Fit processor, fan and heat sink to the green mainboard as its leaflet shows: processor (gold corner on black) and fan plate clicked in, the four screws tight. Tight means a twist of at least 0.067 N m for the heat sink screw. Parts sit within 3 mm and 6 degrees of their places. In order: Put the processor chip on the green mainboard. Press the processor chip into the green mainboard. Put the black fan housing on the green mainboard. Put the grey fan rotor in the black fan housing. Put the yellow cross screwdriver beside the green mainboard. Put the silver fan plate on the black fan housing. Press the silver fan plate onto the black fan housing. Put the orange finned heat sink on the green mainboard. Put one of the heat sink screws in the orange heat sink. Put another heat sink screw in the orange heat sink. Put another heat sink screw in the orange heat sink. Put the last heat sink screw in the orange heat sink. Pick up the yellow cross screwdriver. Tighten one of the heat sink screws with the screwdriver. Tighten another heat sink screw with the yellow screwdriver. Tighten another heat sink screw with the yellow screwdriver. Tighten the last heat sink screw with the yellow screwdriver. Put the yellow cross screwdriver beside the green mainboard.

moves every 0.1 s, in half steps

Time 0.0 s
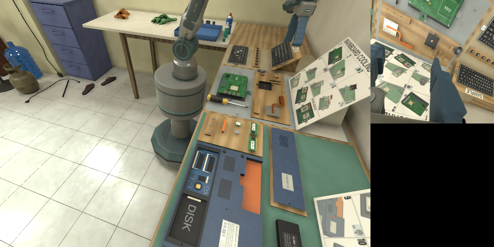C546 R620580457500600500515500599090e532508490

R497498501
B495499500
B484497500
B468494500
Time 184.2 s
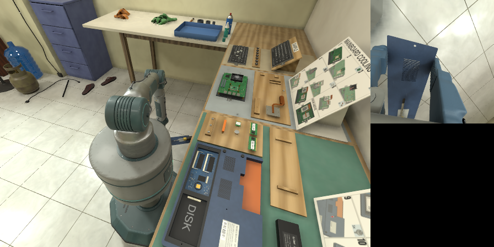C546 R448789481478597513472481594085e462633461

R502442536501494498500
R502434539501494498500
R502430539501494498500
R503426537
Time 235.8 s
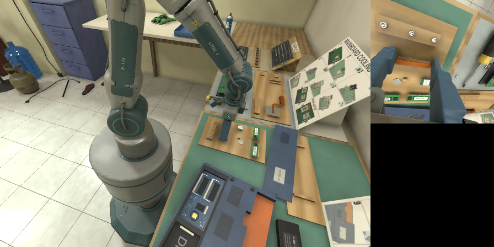C546 R548637379506598519534480592073e474509363

R501462482498500499500
R504460458496500502460
R507472430493500503460
R512490411491500504460
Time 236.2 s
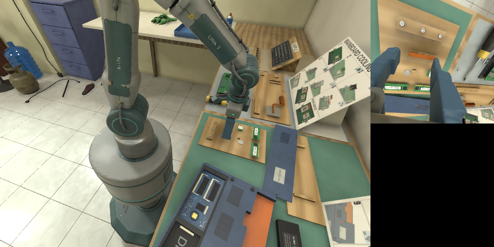C546 R549630372506598517534482592057e471508362

R512502402488500504473
R513502401488500504500
R511502401488500504500
R511502401487498502500
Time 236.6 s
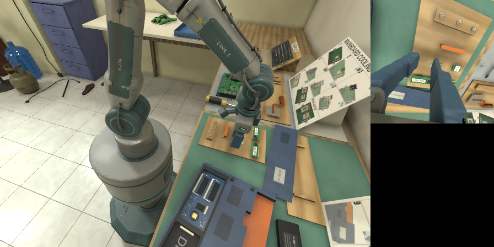C546 R552631352503599510534489593030e475509359

R510502406487498502500
R511504416489500503500
R507518441491500504500
R505532465
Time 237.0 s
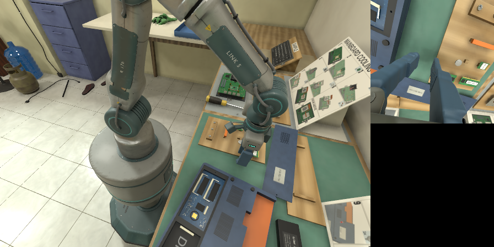C546 R554632336501600504534496594030e481511355

R500540488
R499538497
R498528503
R499518506
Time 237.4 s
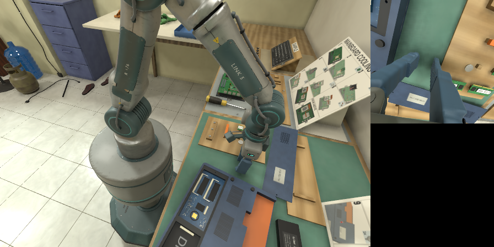C546 R554640334500600503534497594030e486513353

R498506511
R498506515
R499506521
R498506522
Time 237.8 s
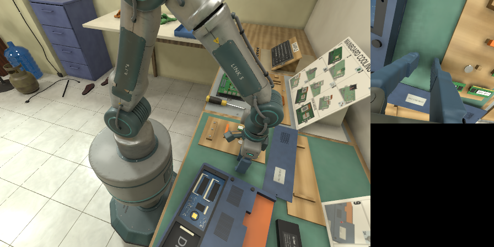C546 R554640335500600502533498594030e486513353

R499504525500500500500
R499504525
R499504525
R498504522
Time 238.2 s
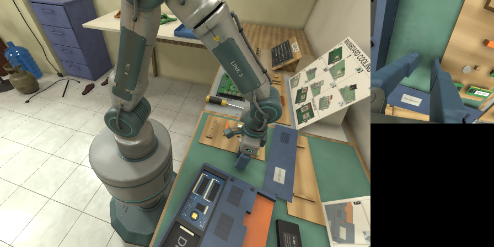C546 R554640339500600502533498594030e486512355

R498504522
R499504521503498499500
R498504520
R498502515
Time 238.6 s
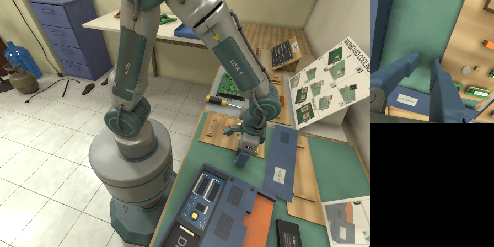C546 R554640341500600502532498595030e485512355

R497488510
R495470504
R495446497
R496434495
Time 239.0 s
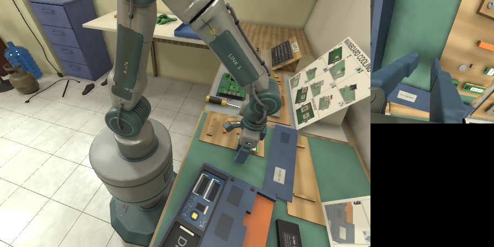C546 R554635342500600502532498595030e481511356

R498440496
R498454499
R498476499
hold
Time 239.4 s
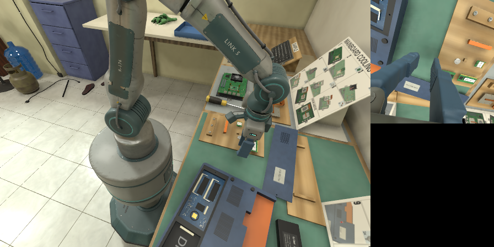C546 R554626341501600503532497595030e476510357

hold
R497498501
hold
hold
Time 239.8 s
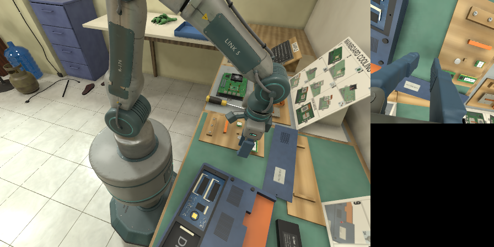C546 R554626341500600503532497595030e476510357

hold
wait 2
R520500502500480500500
R544504505502456501500
R571510510504428500500
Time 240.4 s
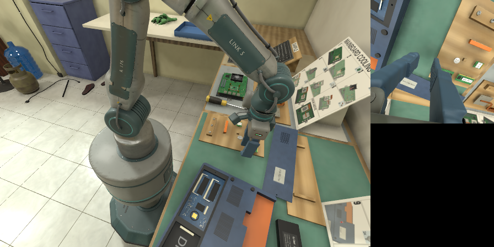C546 R558626342500600503519497598030e480511357

R584512511507408500540
R589512512507398497540
R583514513507396497540
R568516511509398496540
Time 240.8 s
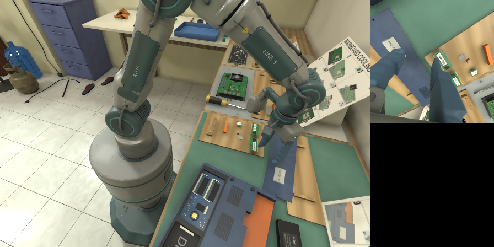C546 R575629344497600507454493589070e496517354

R553518509511402497520
R530520504510420499500
R511522505509442501500
R499516502504468500500
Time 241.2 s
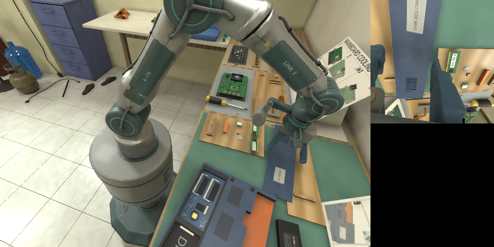C546 R583634345492599511414487549090e507522353

hold
hold
hold
hold
hold
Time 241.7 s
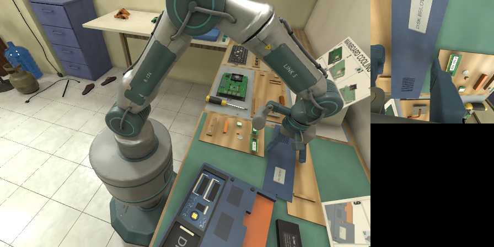C546 R582635345491599511411487545090e507523353

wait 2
R497510501
R499520502
R499524502
R500518500
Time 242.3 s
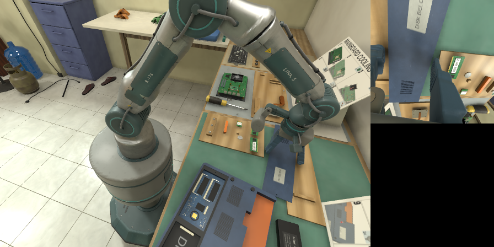C546 R582638346491599511412487545090e509524352

R501512498500502500500
R501506498
R501502498
hold
hold
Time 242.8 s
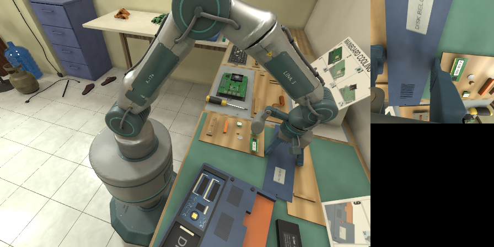C546 R583640345491599511412487546090e510524352

R500500500499498502500
R500498500
hold
R497498501499500502500
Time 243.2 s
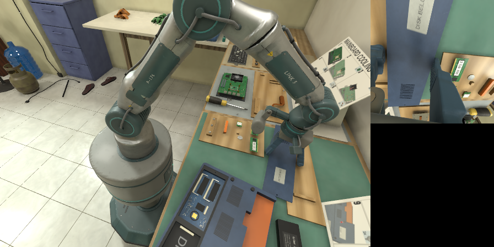C546 R583640345491599510412487545090e510525352

hold
hold
R497496501
R497494501
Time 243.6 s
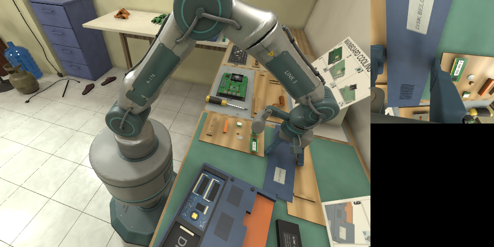C546 R583640345490599510412487545090e510525352

hold
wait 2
R499498502500500500488
hold
hold
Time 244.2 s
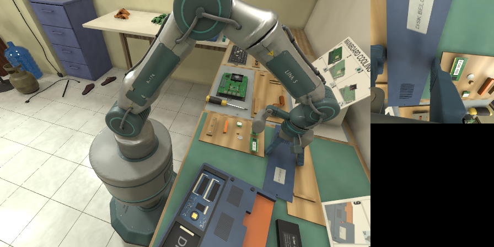C546 R583639345490599510412486545088e510525353

R498498499
R497500501500500500500
hold
hold
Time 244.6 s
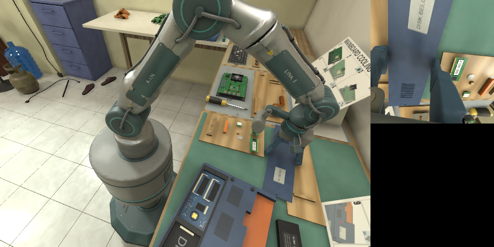C546 R583639345491599509412487545084e510524353

R497498501500500500490
hold
hold
hold
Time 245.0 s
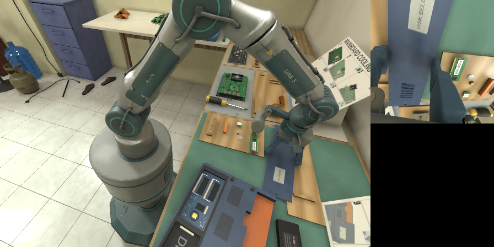C546 R583639345491599509412487545084e510524353

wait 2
R498494499
R498490499
R498482499
R497476501
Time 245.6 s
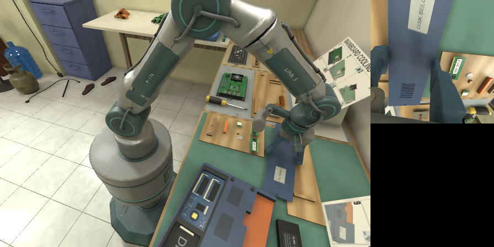C546 R583637345491599509412487545084e509524353

R497474501
R497476501
R500484500
hold
